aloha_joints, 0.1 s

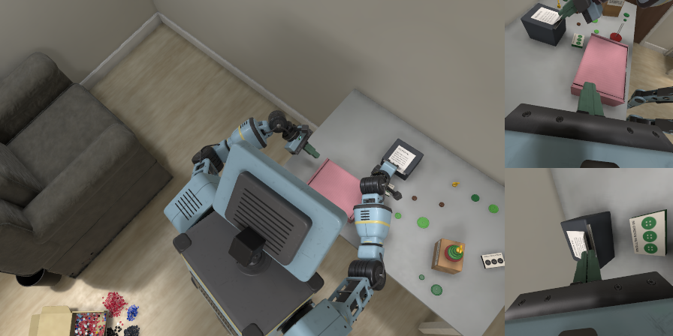R joints 59 -2 -53 59 3 -55 -46, 661 8 100, 74 11 -67, -66 -11 -75, 0. L joints 30 42 -17 98 -92 72 -58, 470 236 146, 22 -75 -62, -96 -28 -1, 0. Torso joints 500. Base. Camera 53 -243 1689, 12 36 -92, 76 -63 -15
[0.531, 0.729, -0.298, 1.704, -1.606, 1.263, -1.013, 0.00, 1.028, -0.030, -0.918, 1.028, 0.047, -0.953, -0.795, 0.00, 0.500, 0.000, 0.000, 0.000]

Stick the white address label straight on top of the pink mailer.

[0.531, 0.729, -0.298, 1.704, -1.606, 1.263, -1.013, 0.00, 1.028, -0.030, -0.918, 1.028, 0.047, -0.953, -0.795, 0.00, 0.500, 0.000, 0.000, 0.000]
